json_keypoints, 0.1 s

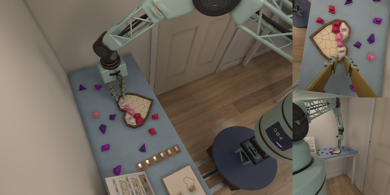R 757 -563 65, 0 14 -99, 100 0 0, 27. Base. Camera 860 -7 986, -22 -45 -87, -90 43 1
{"arm": {"points": [756.8, -579.2, 184.4, 733.8, -562.8, 65.4, 780.6, -562.8, 65.6]}, "base": [0.0, 0.0, 0.000]}

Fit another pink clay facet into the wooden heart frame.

{"arm": {"points": [756.6, -603.8, 191.7, 733.1, -589.5, 72.6, 780.0, -589.7, 72.6]}, "base": [0.2, 0.0, 0.000]}
